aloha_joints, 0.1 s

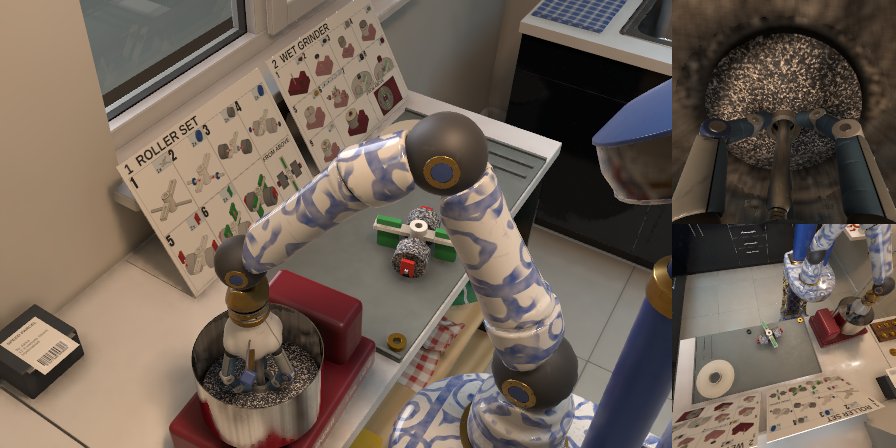R joints 1 23 23 114 -10 48 23, 434 131 991, -6 0 -100, 99 9 -6, 32, tips 0 -24 145, 20 11 146, -21 12 146. Torso joints 588. Base. Camera -41 657 1961, 40 -62 -67, -84 -55 1
[0.011, 0.399, 0.398, 1.996, -0.173, 0.833, 0.396, 0.22, 0.000, -0.024, 0.145, 0.020, 0.011, 0.146, -0.021, 0.012, 0.146, 0.588, 0.000, 0.000, 0.000]

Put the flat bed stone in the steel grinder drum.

[0.008, 0.390, 0.399, 2.004, -0.174, 0.827, 0.402, 0.12, 0.001, 0.003, 0.130, -0.011, -0.010, 0.122, 0.008, -0.006, 0.127, 0.588, 0.000, 0.000, 0.000]
